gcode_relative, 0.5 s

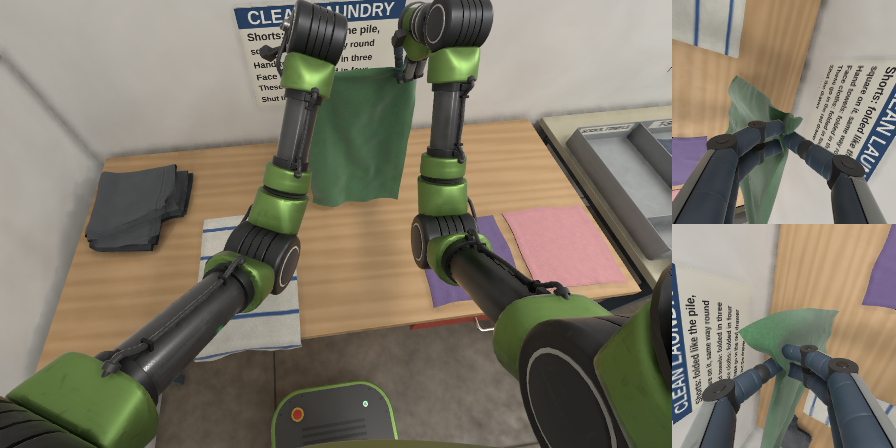R 740 -244 1288, 44 -1 -90, -87 -24 -42, 0, tips 0 -8 142, 12 6 144, -12 8 145. L 741 -39 1288, 44 0 -90, 89 13 44, 0, tips 0 7 142, 12 -8 144, -12 -8 144. Base. Head -8 58. Camera 105 -11 1708, 52 -7 -85, -14 -99 0

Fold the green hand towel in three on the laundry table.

T1 G91 G1 X67.4 Y1.2 Z-8.4 A-0.4 B-2.7 C0.5 S0.0
T2 G91 G1 X66.3 Y0.8 Z-8.8 A-0.1 B-2.7 C0.1 S0.0
T2 M100 (thumb) 0.0 -1.3 -0.7
